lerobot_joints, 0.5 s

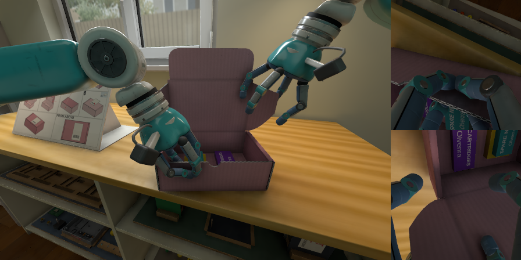R joints 56 44 -34 112 70 -93 21, 482 -146 156, 25 33 -91, 68 61 41, 85, tips 0 -50 123, 49 0 123, 0 49 123, -52 0 123. L joints 61 34 -61 110 71 -71 36, 391 7 53, 1 -46 -89, -71 62 -33, 1, tips 0 6 122, 7 0 122, 0 -8 122, -8 0 122. Torso joints 352. Base. Head 0 24. Camera 169 0 237, 91 0 -41, 0 -100 0
{"right_j1.pos": 56.3, "right_j2.pos": 43.8, "right_j3.pos": -33.8, "right_j4.pos": 111.8, "right_j5.pos": 70.0, "right_j6.pos": -93.3, "right_j7.pos": 21.1, "right_grip.pos": 68, "right_thumb_x.pos": 0.0, "right_thumb_y.pos": -49.5, "right_thumb_z.pos": 123.1, "right_index_x.pos": 49.3, "right_index_y.pos": 0.0, "right_index_z.pos": 123.1, "right_middle_x.pos": 0.0, "right_middle_y.pos": 49.1, "right_middle_z.pos": 123.1, "right_ring_x.pos": -51.7, "right_ring_y.pos": 0.0, "right_ring_z.pos": 123.3, "left_j1.pos": 61.0, "left_j2.pos": 34.4, "left_j3.pos": -61.1, "left_j4.pos": 110.1, "left_j5.pos": 71.5, "left_j6.pos": -71.1, "left_j7.pos": 36.2, "left_grip.pos": 0, "left_thumb_x.pos": 0.0, "left_thumb_y.pos": 5.7, "left_thumb_z.pos": 121.9, "left_index_x.pos": 6.8, "left_index_y.pos": 0.0, "left_index_z.pos": 122.1, "left_middle_x.pos": 0.0, "left_middle_y.pos": -8.2, "left_middle_z.pos": 121.7, "left_ring_x.pos": -8.2, "left_ring_y.pos": 0.0, "left_ring_z.pos": 121.9, "t1.pos": 352.3, "forward.pos": 0.0, "left.pos": 0.0, "turn_left.pos": 0.0, "pan.pos": -0.1, "tilt.pos": 23.9}

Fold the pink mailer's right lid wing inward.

{"right_j1.pos": 55.2, "right_j2.pos": 37.1, "right_j3.pos": -28.6, "right_j4.pos": 110.1, "right_j5.pos": 73.0, "right_j6.pos": -96.2, "right_j7.pos": 43.5, "right_grip.pos": 69, "right_thumb_x.pos": 0.0, "right_thumb_y.pos": -49.7, "right_thumb_z.pos": 122.8, "right_index_x.pos": 49.7, "right_index_y.pos": 0.0, "right_index_z.pos": 123.1, "right_middle_x.pos": 0.0, "right_middle_y.pos": 50.0, "right_middle_z.pos": 122.9, "right_ring_x.pos": -47.4, "right_ring_y.pos": 0.0, "right_ring_z.pos": 123.1, "left_j1.pos": 60.5, "left_j2.pos": 34.0, "left_j3.pos": -61.8, "left_j4.pos": 109.1, "left_j5.pos": 71.1, "left_j6.pos": -70.9, "left_j7.pos": 35.8, "left_grip.pos": 0, "left_thumb_x.pos": 0.0, "left_thumb_y.pos": -24.2, "left_thumb_z.pos": 95.2, "left_index_x.pos": -32.9, "left_index_y.pos": 0.0, "left_index_z.pos": 79.3, "left_middle_x.pos": 0.0, "left_middle_y.pos": 28.5, "left_middle_z.pos": 82.0, "left_ring_x.pos": 30.6, "left_ring_y.pos": 0.0, "left_ring_z.pos": 81.0, "t1.pos": 352.5, "forward.pos": 0.0, "left.pos": 0.0, "turn_left.pos": 0.0, "pan.pos": -0.1, "tilt.pos": 24.0}
